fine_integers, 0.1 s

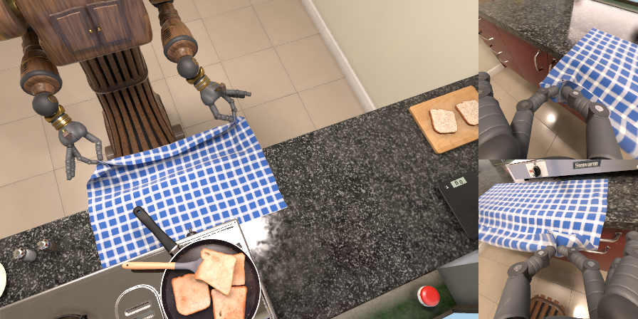R 389 -150 62, 77 35 -53, 34 -93 -12, 1, tips 0 -13 145, 23 100 131, 0 6 147, -23 96 135. L 388 350 61, 71 45 -54, 54 -84 0, 2, tips 0 14 145, 23 -101 130, 0 -6 147, -23 -101 131. Camera 976 57 1257, -32 20 -93, 37 93 7
38914,-15033,6241,-25126,-3582,-13420,94,0,-1310,14509,2303,10038,13077,0,554,14684,-2303,9634,13455,38795,35042,6138,-24445,-7148,-13299,171,0,1351,14502,2303,-10119,13020,0,-590,14676,-2303,-10098,13067

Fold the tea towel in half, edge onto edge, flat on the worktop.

38173,-15081,5562,-25038,-3584,-13552,0,0,-1215,14478,2303,9986,13129,0,411,14603,-2303,10067,13014,38139,34932,5456,-24366,-7165,-13318,0,0,1188,14419,2303,-10075,13063,0,-452,14624,-2303,-10127,13087
